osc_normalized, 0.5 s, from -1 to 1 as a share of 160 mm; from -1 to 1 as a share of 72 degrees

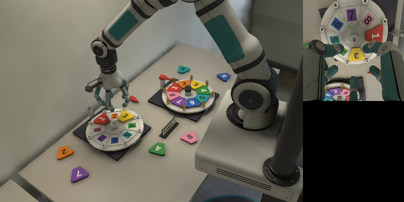R 577 14 174, 1 0 -100, 30 -96 1, 73, tips 0 -44 146, 41 -14 147, 26 36 146, -26 36 146, -41 -14 147. Base. Camera -21 733 912, 40 -66 -63, -89 -46 -7

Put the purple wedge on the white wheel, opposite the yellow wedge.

[0.039, 0.422, -0.061, -0.002, 0.004, 0.803, 0.09, 0.000, 0.000, 0.000, 0.000, 0.000, 0.000, 0.000, 0.000, 0.000, 0.000, 0.000, 0.000, 0.000, 0.000, 0.000, 0.000, 0.000, 0.000]
